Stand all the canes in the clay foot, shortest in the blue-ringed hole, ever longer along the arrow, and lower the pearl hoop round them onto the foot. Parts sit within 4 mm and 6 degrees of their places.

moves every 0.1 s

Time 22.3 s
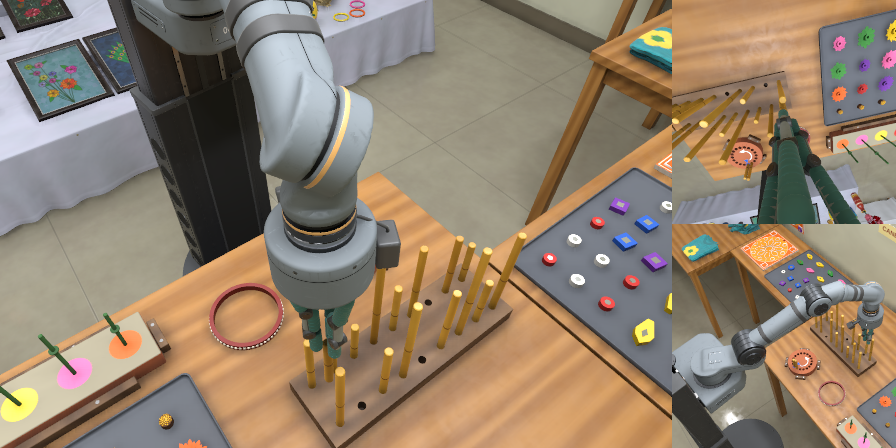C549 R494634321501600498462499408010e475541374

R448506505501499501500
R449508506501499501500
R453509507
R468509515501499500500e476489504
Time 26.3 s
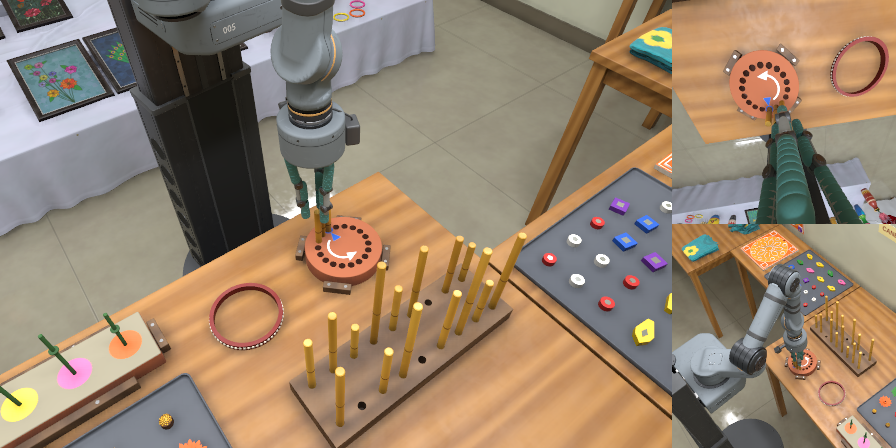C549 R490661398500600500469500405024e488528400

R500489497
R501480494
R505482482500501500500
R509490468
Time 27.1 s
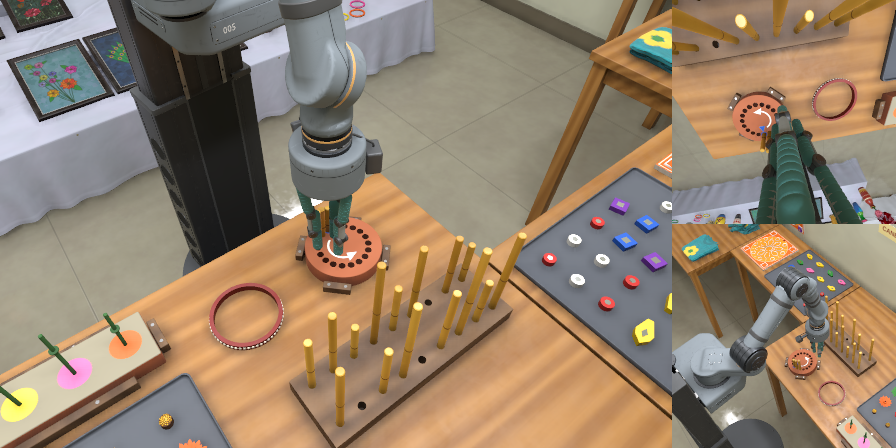C549 R497653372500600501465501406024e481525392

R513498450499503500500
R514498450
R514498451499502500500
R513499452499502500500
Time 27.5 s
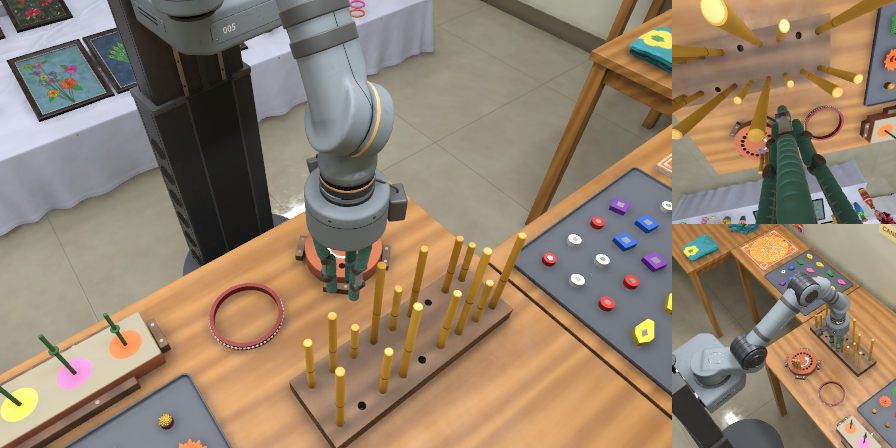C549 R503652351499600502462501407024e481533384

R510503460498502500500
R508508470
R505515483499501499500
R502519493
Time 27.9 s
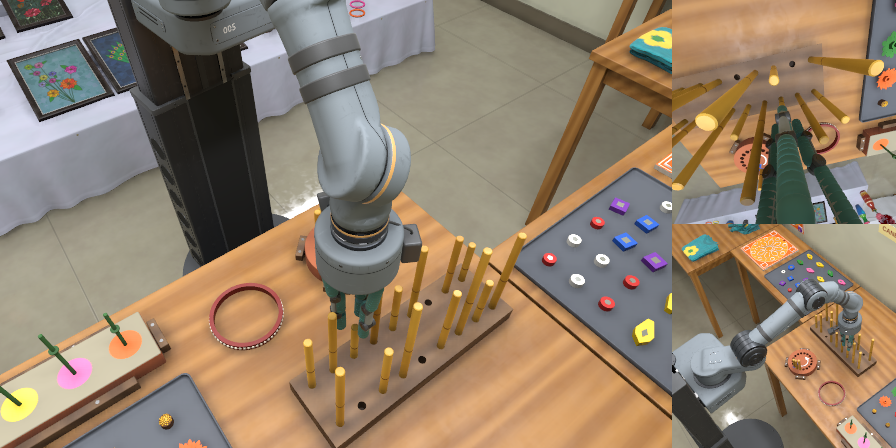C549 R506657340500600501460501408024e483543378

R501513498
hold
hold
R500500500499500500500
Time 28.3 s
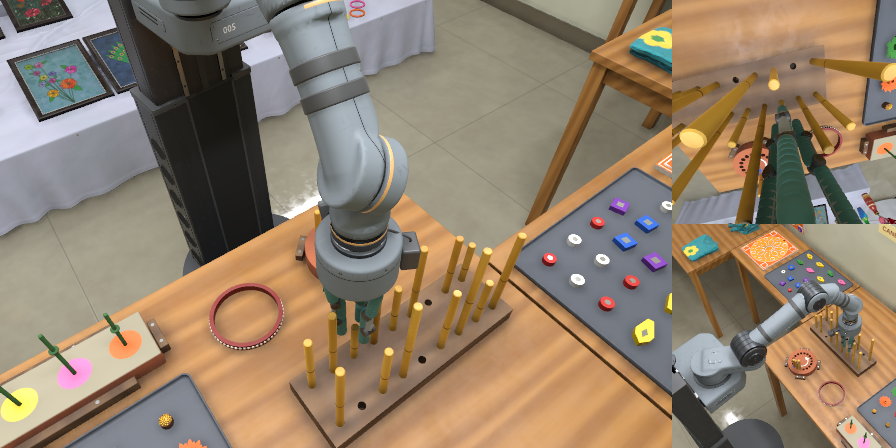C549 R506659340500600500460500408024e483545377

hold
hold
hold
R500500501500500500484
hold
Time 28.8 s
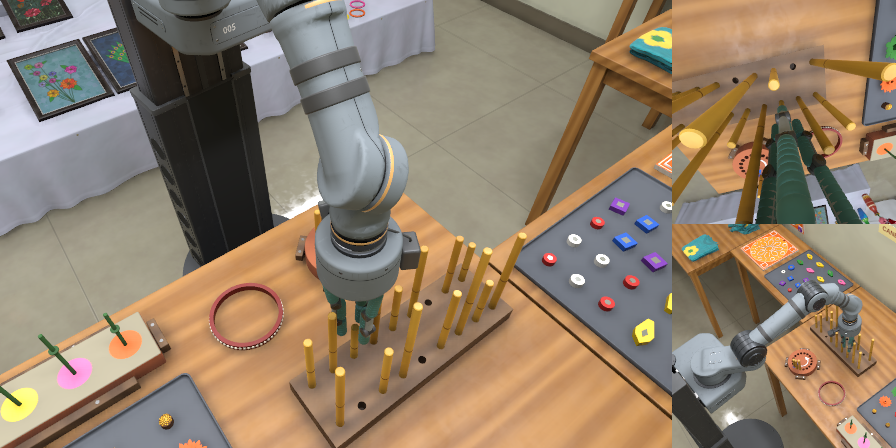C549 R506659340500600500460500408024e483545377

hold
hold
hold
hold
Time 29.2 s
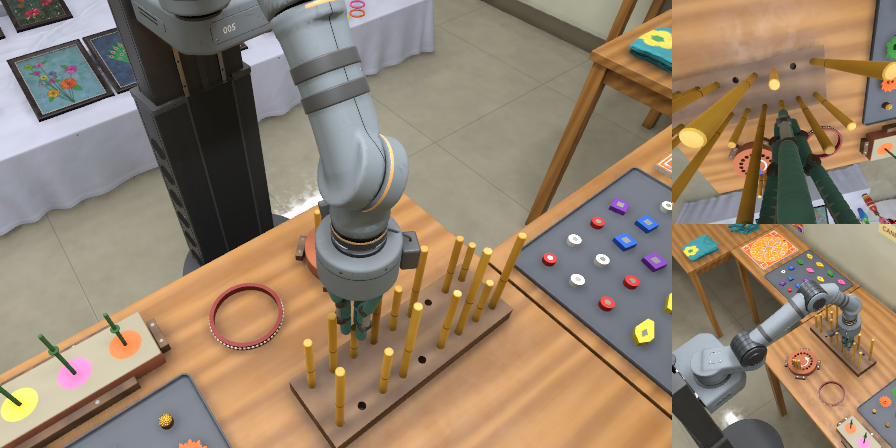C549 R506659340500600500460500408011e483545377

hold
R500500500500500500496
R500497500500500500504
R500486500
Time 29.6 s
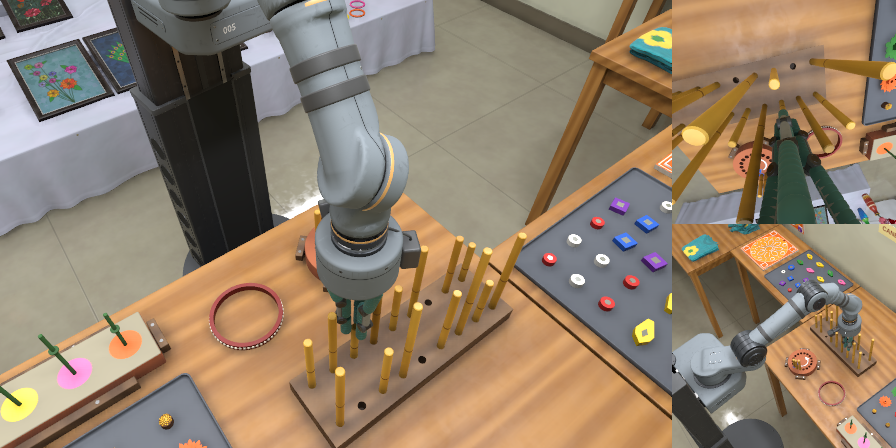C549 R506658340500600500460500408010e483545377

R500474501
R498470507500498500500
R496475515501497500500
R492486529501493500500
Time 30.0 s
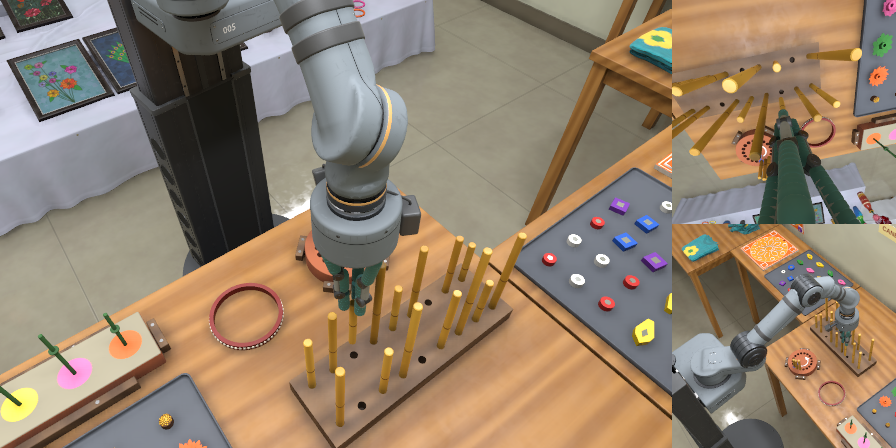C549 R505647345501600500464500407010e481535381

R488497543501490501500e492477519
R485502551500488501500
R483502553501488500500
R483502553501488500500
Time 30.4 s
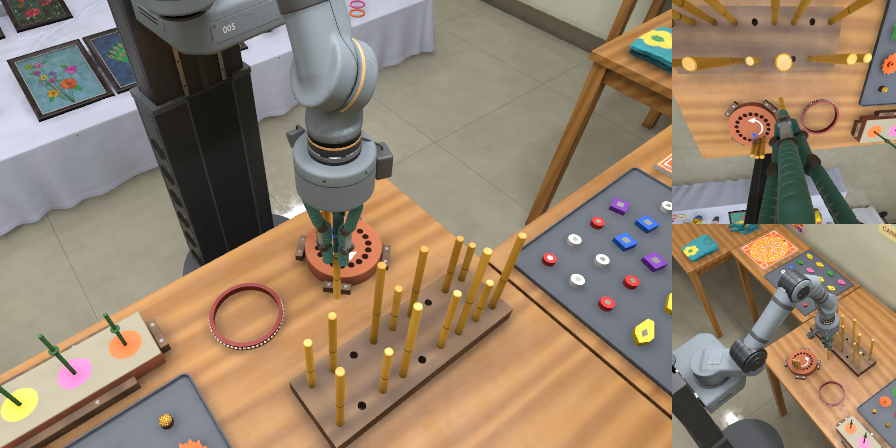C549 R498647366500600499481499402010e478525390

R483502553501487500500
R484503554502487501500
R485504552502488501500
R488508541501491501500
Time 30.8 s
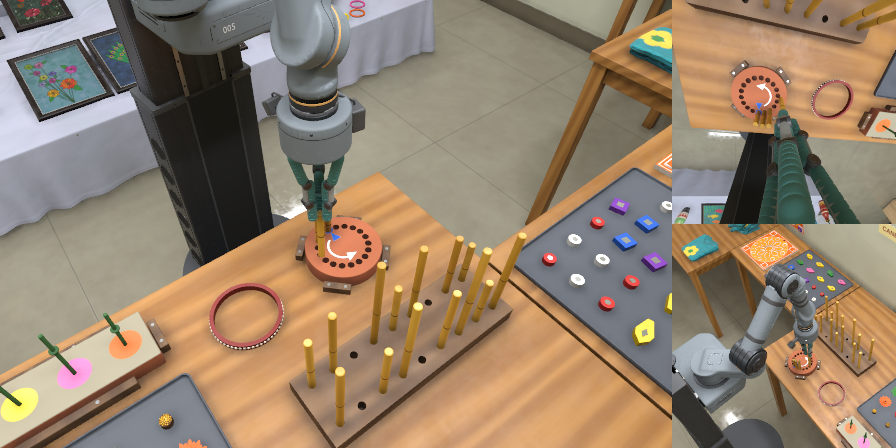C549 R492649388500600499499499400010e478519400

R492510528501494500500e502504510
R496508514501497500500
R498503504
hold
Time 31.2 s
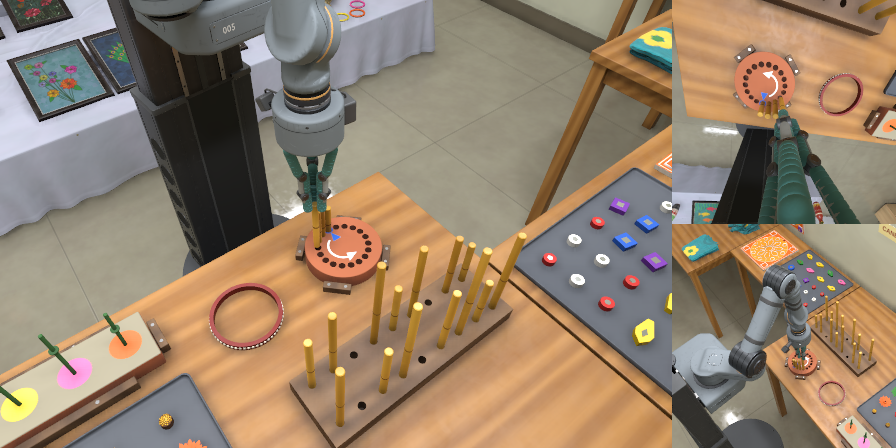C549 R490651393500600500503500400010e479520402

hold
hold
hold
R501503500
R502506501
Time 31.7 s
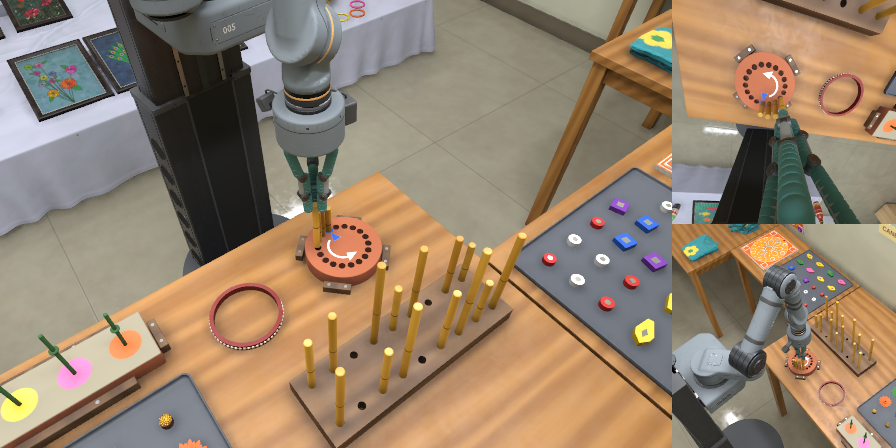C549 R490652393500600500503500400010e479520402

R502508501
R501510500
R500513500
R499515501
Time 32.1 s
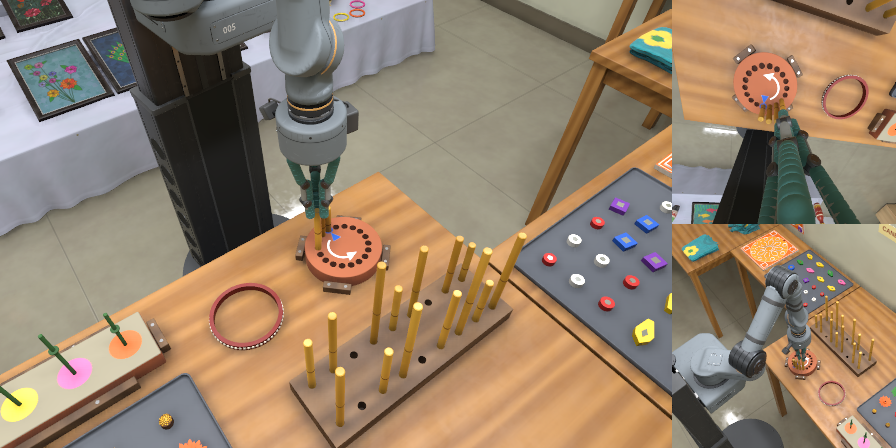C549 R491656394500600500503500400010e482524401

R500511501
hold
hold
hold
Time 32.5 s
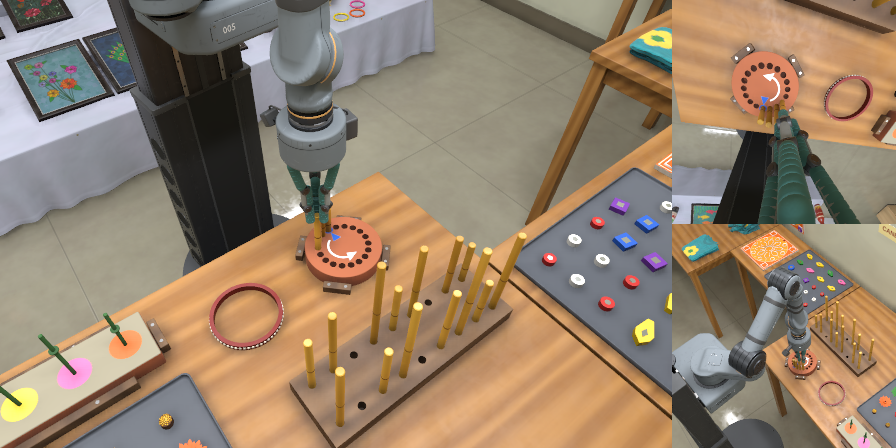C549 R491659394500600500503500400010e483526400

hold
R500500500500500500513
hold
hold
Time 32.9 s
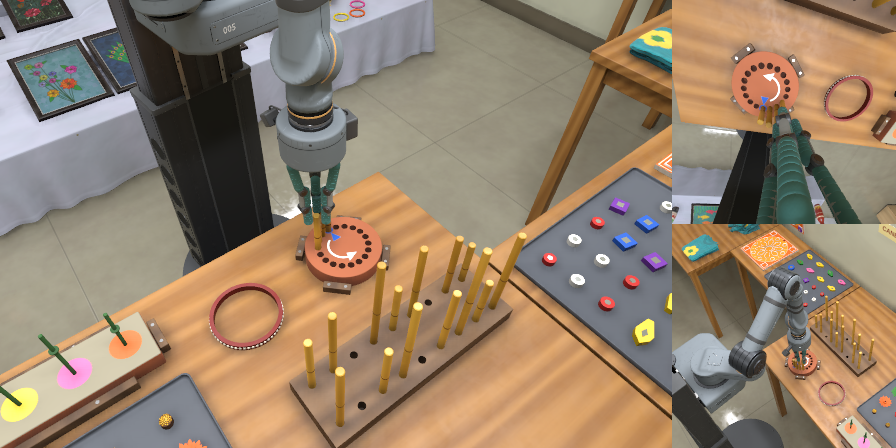C549 R491659394500600500503500400023e483526400

hold
hold
R502493499
R505482498500501500500e486487511
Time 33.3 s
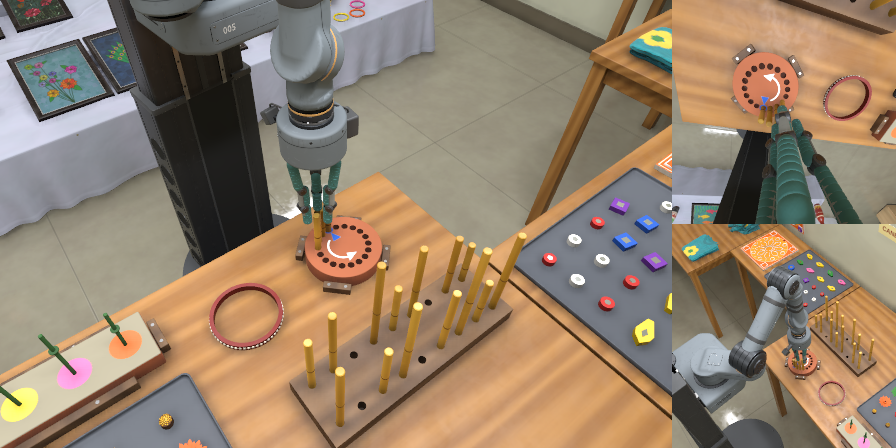C549 R491657394500600500503500400024e483525400

R516478496500505500500e490487513
R529481492500509500500
R542486488500511500500
R547489487501512500500
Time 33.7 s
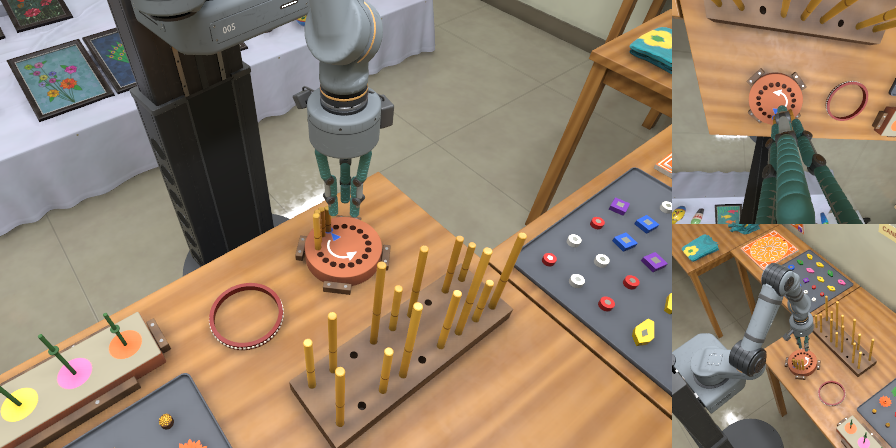C549 R505649390500600500489500401024e483521404

R548488487500513500500
R547487487500514500500
R548488487500513500500
R549489486499513500500
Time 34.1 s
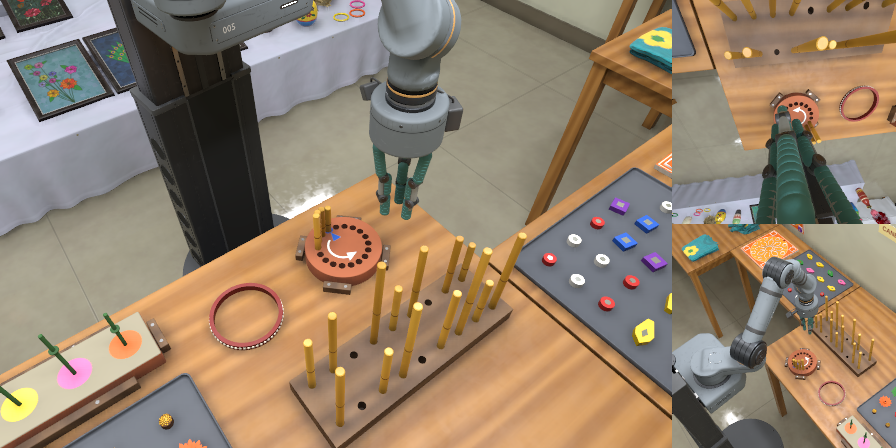C549 R526643384499600501470501405024e493524404

R549490486499513500500
R548490486499513499500
R544496487499512499500
R540504488499511499500
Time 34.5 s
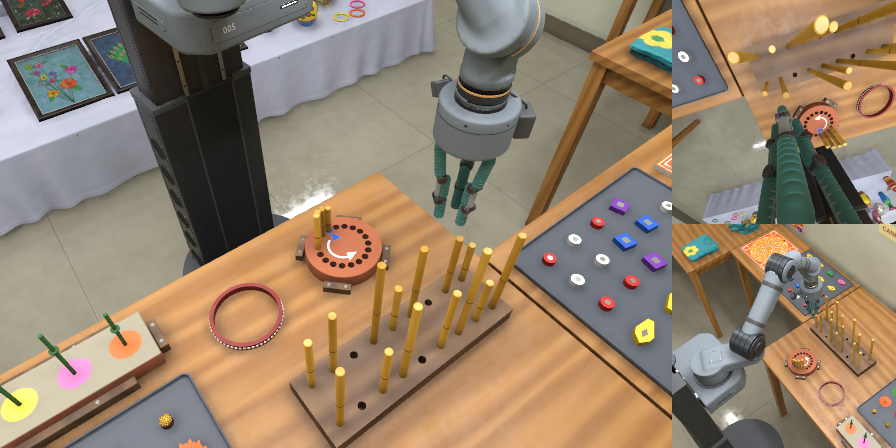C549 R545641379499600501452500412024e505530404

R532519491500509499500
R523533494500506499500
R513537496499503499500
R506530498
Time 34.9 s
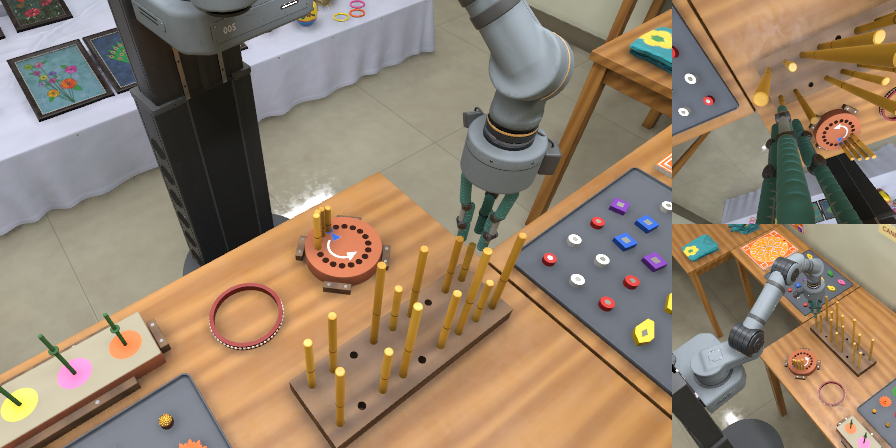C549 R554654376499600501445500416024e515543401

R501518499499500499500
hold
hold
R500500500
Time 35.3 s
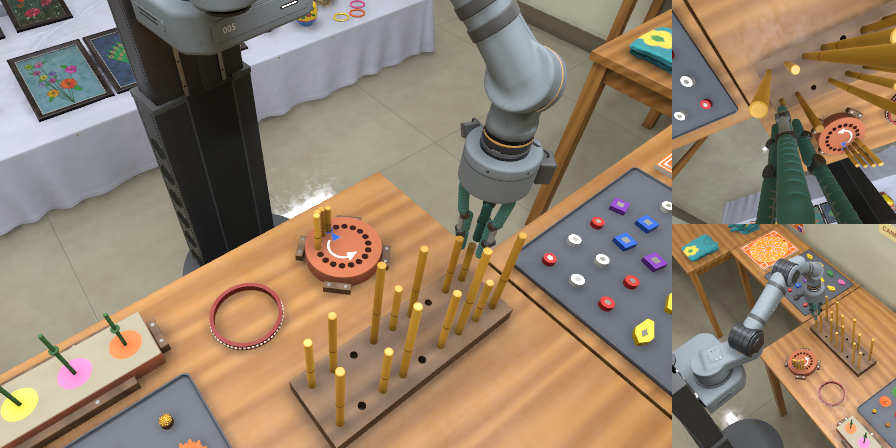C549 R554657376500600500445500416024e516546401

hold
R499501500
R499501500500500500484
hold
hold
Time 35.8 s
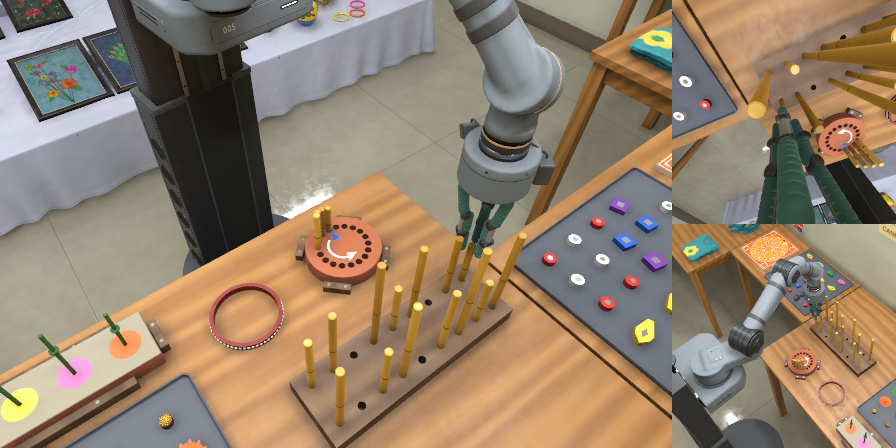C549 R554657376500600500445500416015e516546401

hold
hold
hold
R499500500500500500496
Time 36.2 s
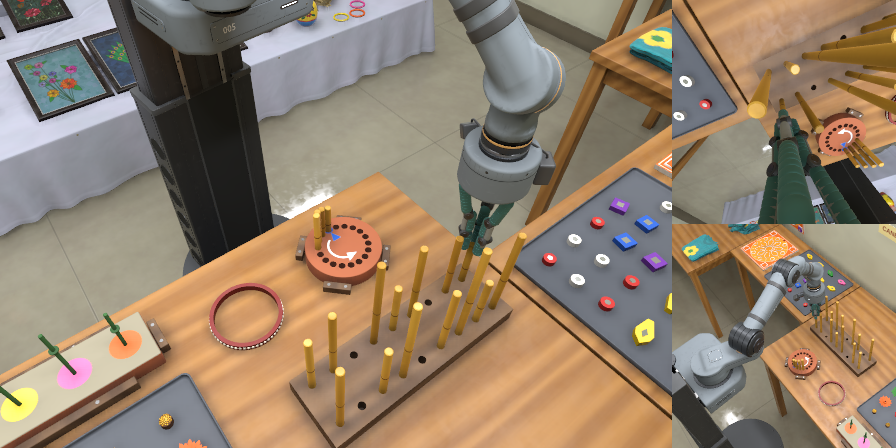C549 R554657376500600500445500416011e516546401

R499492500500500500504
R500478500
R495468501500502500500
R488464503500505500500
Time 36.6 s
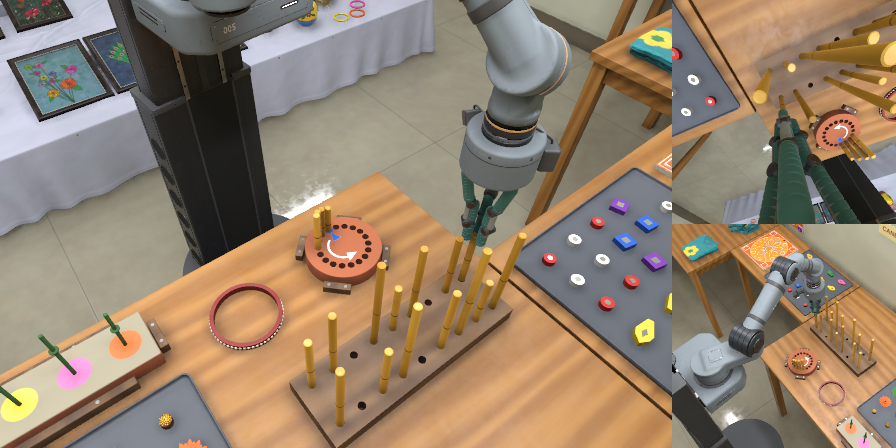C549 R553649376500600500444500417010e513540402

R478471505500510500500
R468483507501514501500
R461495508501517501500
R459502509501518500500e472484500
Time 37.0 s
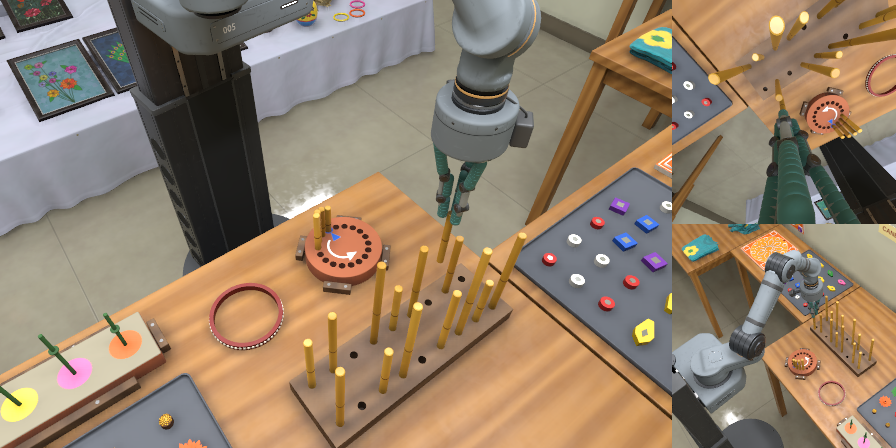C549 R541641379500600499430500429010e503528404

R458505509501518500500
R458505509501518500500
R459505509501519500500
R459505509501518501500
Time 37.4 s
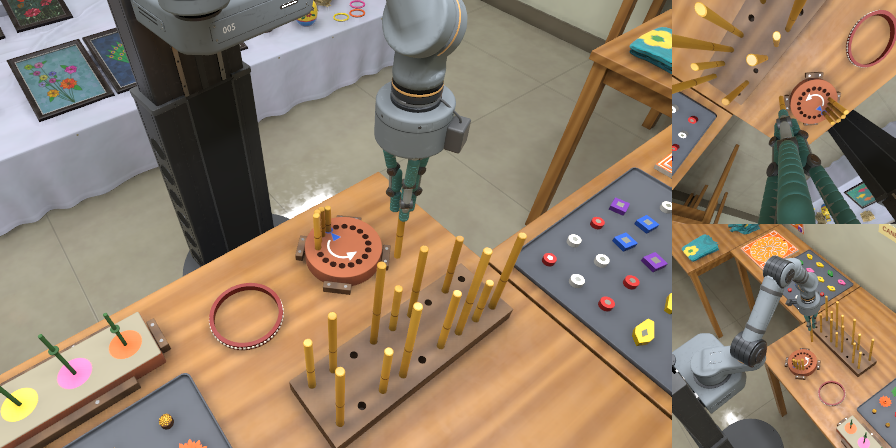C549 R523643383501600500413501451010e492522404

R459505509501518501500
R459506509500518501500
R459506509500518500500
R459506509501518500500
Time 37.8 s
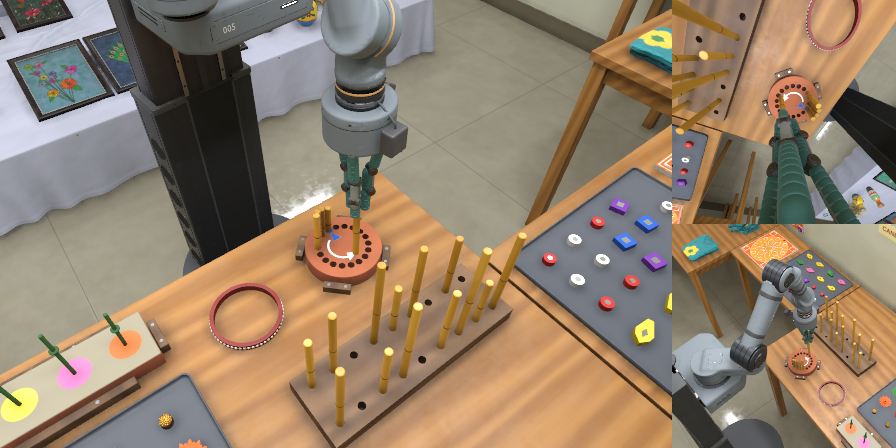C549 R505645387500600499403500476010e483519403

R463507508501517500500
R469510507501514501500
R481509505500508501500
R492505502
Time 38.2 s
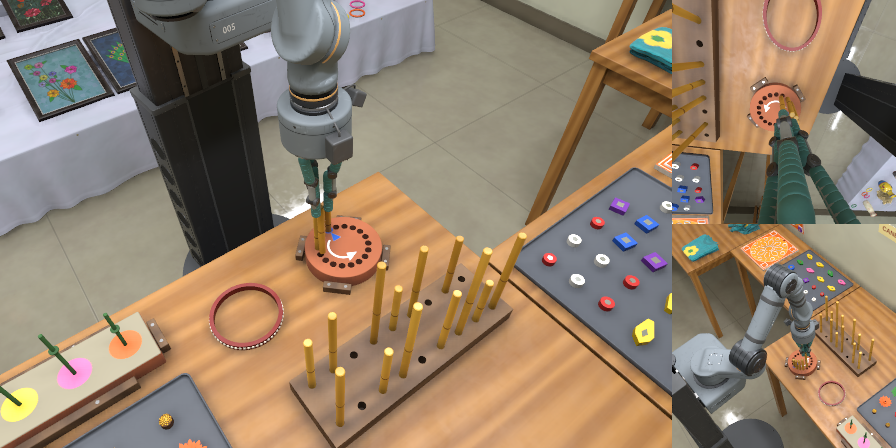C549 R492649389500600500400500496010e478519401

R499501501500501500500
hold
hold
hold
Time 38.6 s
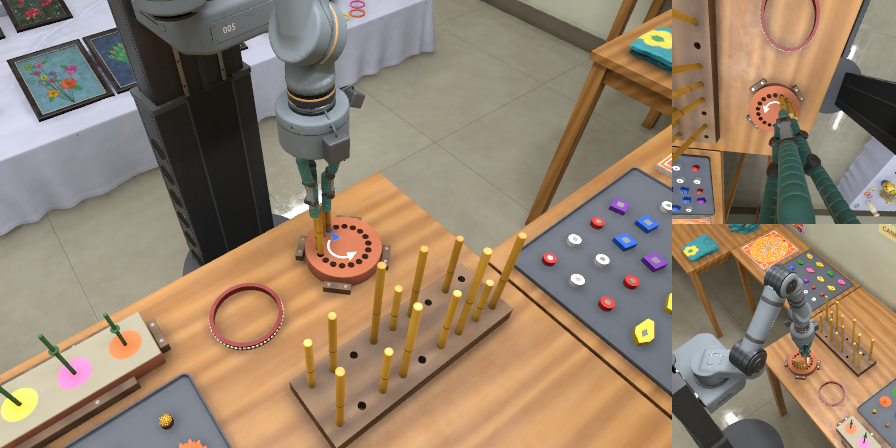C549 R492649390500600500400500497010e478519401

hold
R499502500
R498505500
R498508500
R500510500
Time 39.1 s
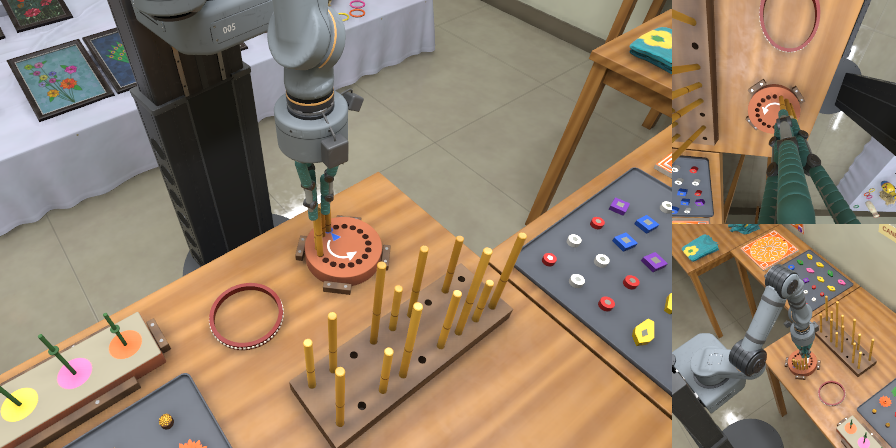C549 R491651390500600500400500497010e479520400

R501514500
R502516501
R501510501
R500503500
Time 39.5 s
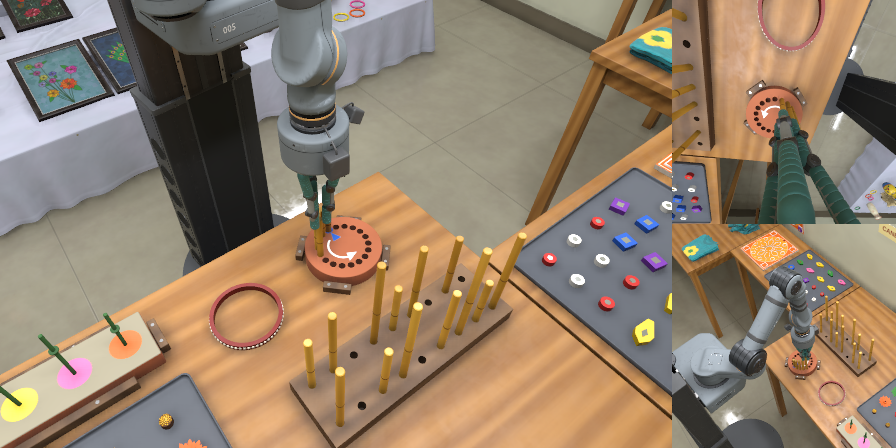C549 R492656390500600500400500497010e482525398

hold
hold
R500500500500500500513
hold
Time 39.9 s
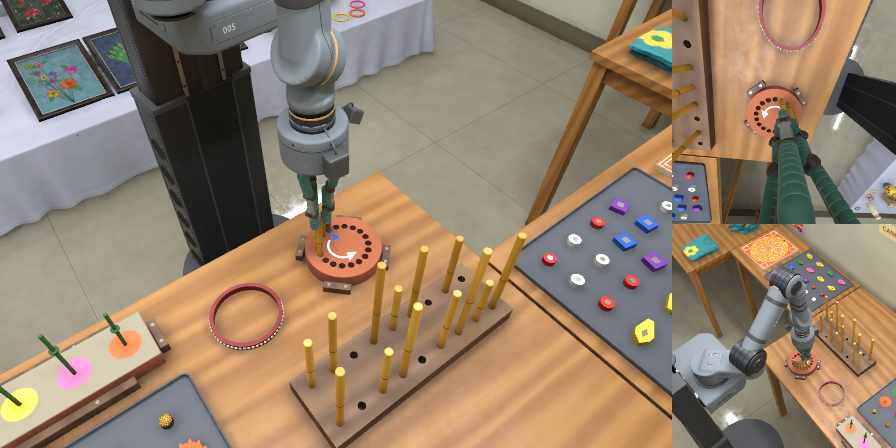C549 R491656390500600500400500497011e482525398

hold
hold
hold
hold
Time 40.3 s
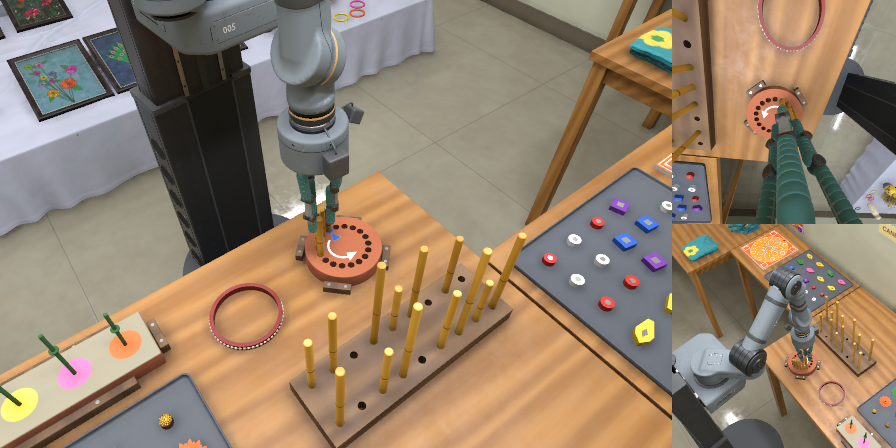C549 R491656390500600500400500497024e482525398

R501498500
R502488499
R506476497
R517473491500499500500
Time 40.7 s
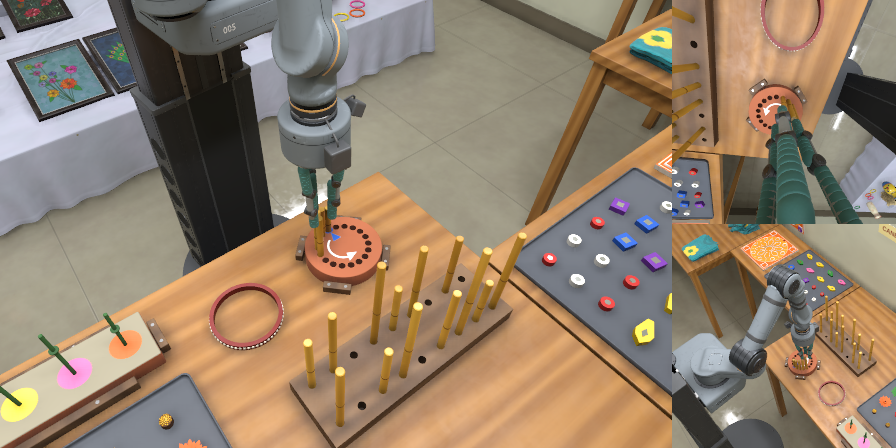C549 R493651389500600500400500497024e480520400

R530475484
R539478479500498501500
R542479478
R543479478500498500500
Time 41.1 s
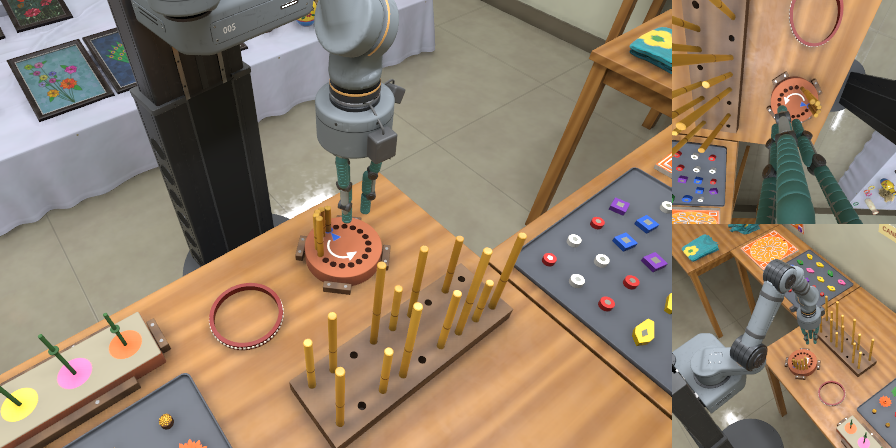C549 R508641381500600500400500495024e483517402

R543479478
R542479478500498500500
R542479477
R543479477499499500500
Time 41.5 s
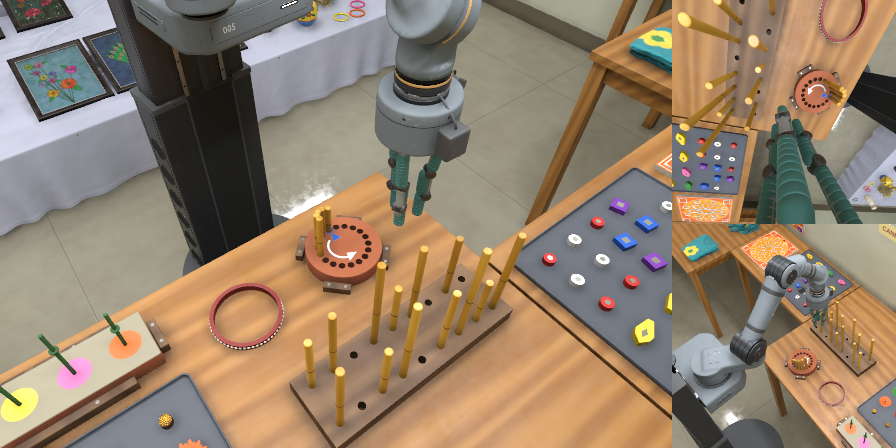C549 R526632372500600501400500492024e491520401

R543479478499498500500
R543479478
R542481478499499499500
R540488479499499499500
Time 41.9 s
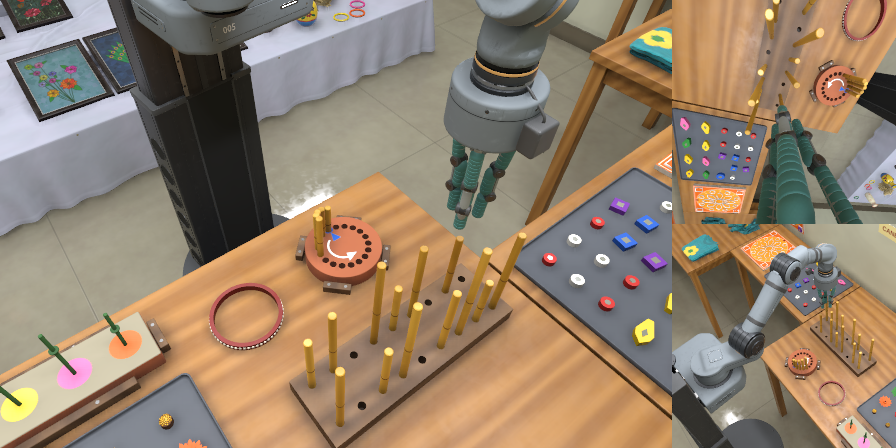C549 R544623362500600501401500490024e503529398

R535498481499498500500
R526513486
R516526492
R507538495
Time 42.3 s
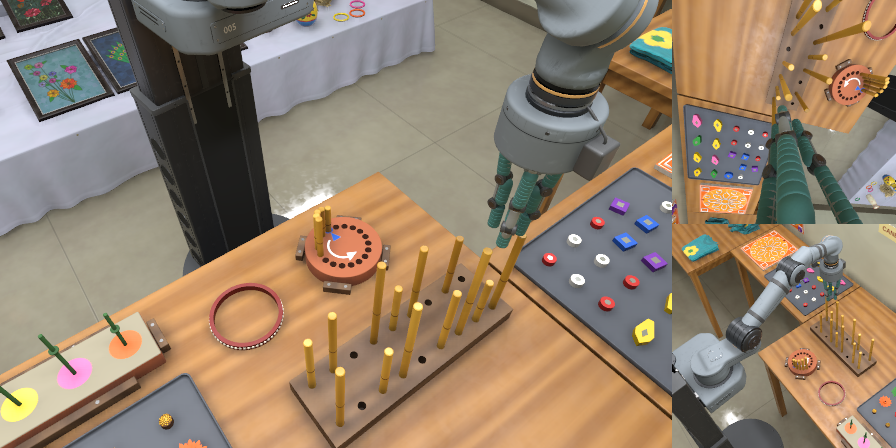C549 R556627357499600501401499488024e513543395

R502545497
R501550499
R501549499
R500541500500500499500
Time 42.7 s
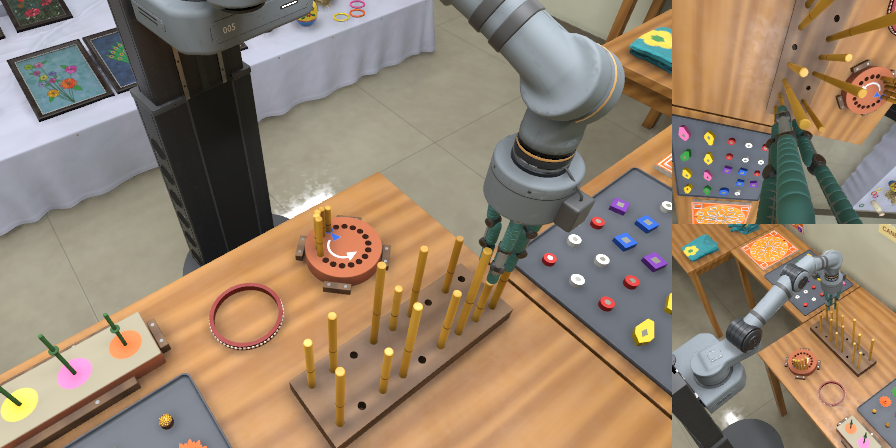C549 R556647356499600500401499488024e516554393

R500528499e498519496
R500514499
hold
hold
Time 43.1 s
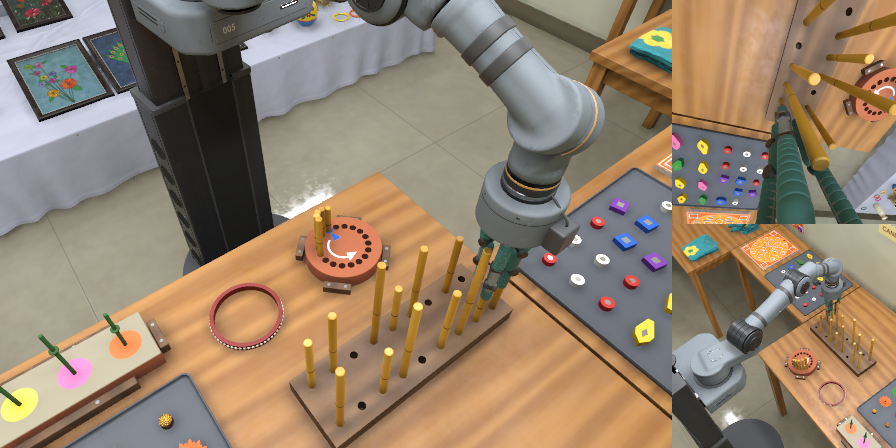C549 R556655356500600500401500488024e515559392

hold
hold
R500500500
R501500501500500500484
hold
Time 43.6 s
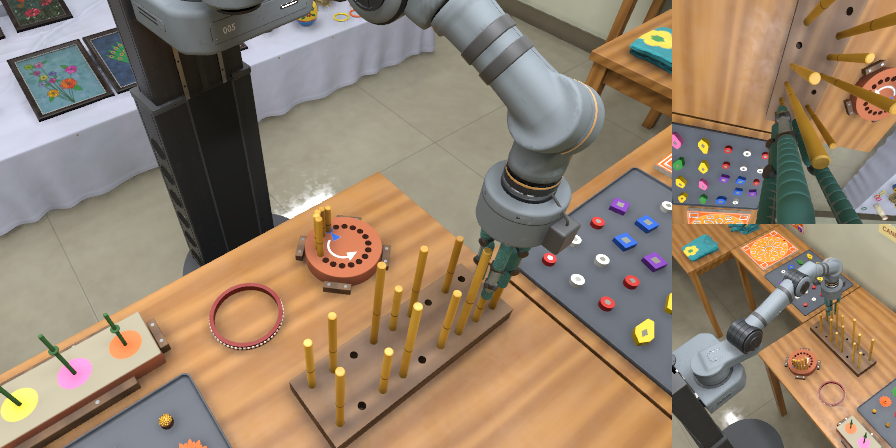C549 R556655356500600500401500488022e516559392

hold
hold
hold
hold
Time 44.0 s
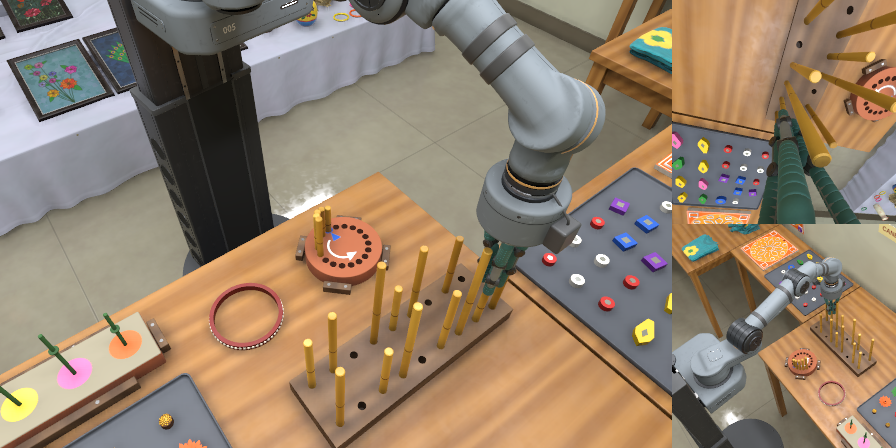C549 R557655356500600500401500488011e516559392

R500500500500500500496
R500500500500500500504
R499493500
R499480500
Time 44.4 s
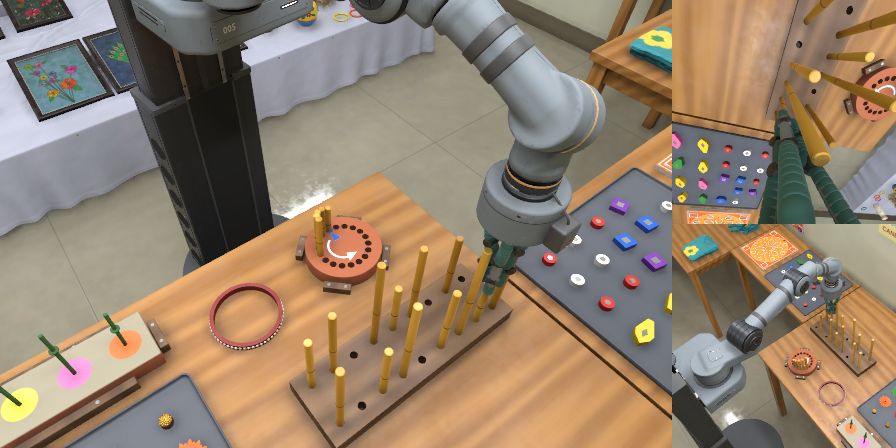C549 R557654356500600500401500488010e515558393

R499467500
R500456500
R498452502
R494451503
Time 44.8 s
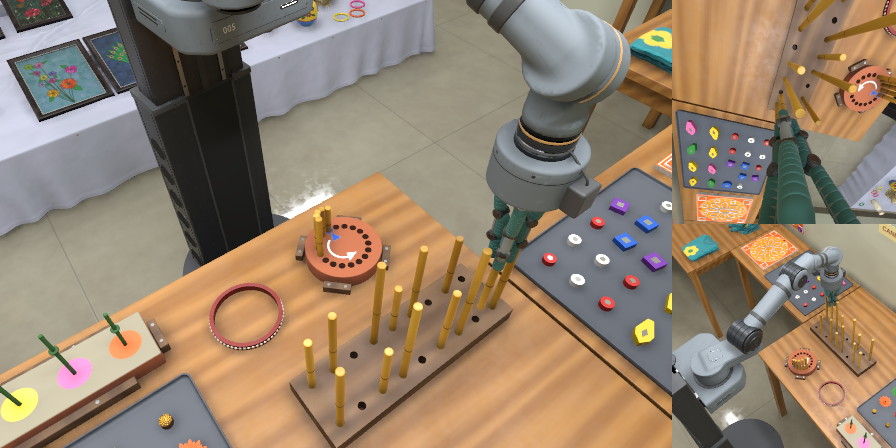C549 R556637356501600500401501488010e513547394

R486460507
R476477512
R467494516
R460507519
